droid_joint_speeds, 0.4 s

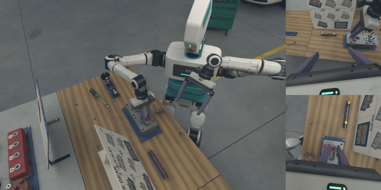R joints 108 51 -90 108 -78 85 12, 466 -177 126, 17 20 -97, 73 -68 -1, 30. L joints 135 36 -92 120 -76 73 58, 407 35 259, 50 -28 -82, -50 -87 0, 128. Torso joints 314. Base. Camera 1062 41 1025, -63 -25 -73, -32 95 -5

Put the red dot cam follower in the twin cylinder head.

[-0.06, 0.03, -0.13, 0.08, -0.09, -0.16, 0.02, 1.00, 0.00, 0.00, 0.00, 0.00, 0.01, 0.00, 0.00, 0.00, -0.002, 0.000, 0.000, 0.000]
